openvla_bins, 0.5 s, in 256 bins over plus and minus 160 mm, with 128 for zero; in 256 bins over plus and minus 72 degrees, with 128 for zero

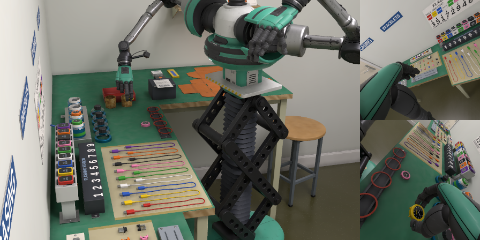R -229 -105 2140, -1 92 40, 11 40 -91, 32, tips 15 23 124, 24 69 125, 7 69 125, -10 40 59, -21 40 53. L 247 -186 1337, 0 92 40, 88 -18 44, 96, tips 15 12 123, 21 -106 124, 4 -106 125, -13 -107 122, -28 -104 102. Base. Camera 1634, 0 -92 -39

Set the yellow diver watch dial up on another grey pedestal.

54 128 81 128 139 132 45 128 128 128 128 128 128 128 128 128 127 129 127 128 129 127 128 128 128 128 128 128 255 128 128 128 128 128 128 128 128 128 128 128 128 128 128 128 128 128 128
